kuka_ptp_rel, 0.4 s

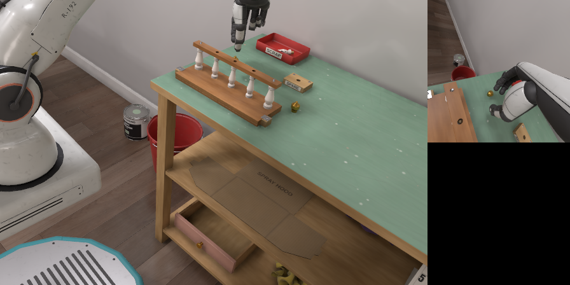R joints 1 42 68 17 56 -76, 802 86 930, -3 -4 -100, 73 68 -5, 42, tips 21 35 176, 34 98 178, 9 98 178, -14 57 94, -30 56 84. Torso joints 476. Camera -98 -655 1462, 58 50 -64, 72 -69 11

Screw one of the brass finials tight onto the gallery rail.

PTP_REL {A1 -0.23, A2 11.38, A3 -13.91, A4 1.00, A5 9.24, A6 -12.45}
SET_little({little_x 0.2, little_y -0.9, little_z 0.2})
